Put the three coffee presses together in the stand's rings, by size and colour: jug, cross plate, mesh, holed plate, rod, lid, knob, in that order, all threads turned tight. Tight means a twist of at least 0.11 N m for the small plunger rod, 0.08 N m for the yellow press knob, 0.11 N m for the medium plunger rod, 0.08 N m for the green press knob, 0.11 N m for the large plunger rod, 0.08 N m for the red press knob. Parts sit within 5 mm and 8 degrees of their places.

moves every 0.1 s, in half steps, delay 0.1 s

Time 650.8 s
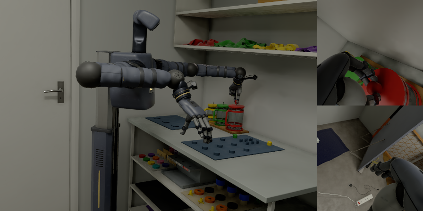C511 R539583542500600500575500433096t515488623i521606624m504606625r487607622l472604602e443531533 L636590798502600500496500400019t515473624i524439626m506439625r490457556l478458551e552541778

Lt501489497m500504499
L500504500500506500500t501486496m500506498
L500506502500538500500i499508498
L500506502500574500500
L498506500500590500500i499508497
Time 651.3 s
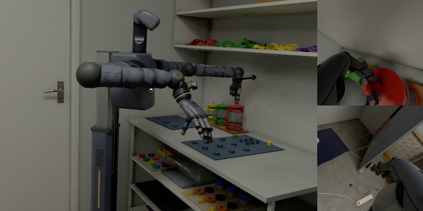C511 R539583541500600500575500433096t515488623i521606624m504606625r487607622l472604602e443531533 L636590798502600500477500403018t515473624i524440626m506439625r490457556l478458551e550541781

L498506500502594500500
L500506500502594500500
L500504500502594500500
L498506500502594500500
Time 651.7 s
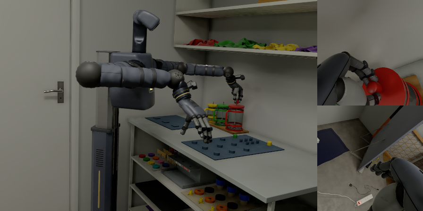C511 R539583542500600500575500433096t515488623i521606624m504606625r487607622l472604602e443531533 L636590798501600500420501440018t516472624i525439625m506439625r490457556l478458551e536541792

L499506502500594500500
L499504504500594500500
L501506504502592500500
L501506504501592498500
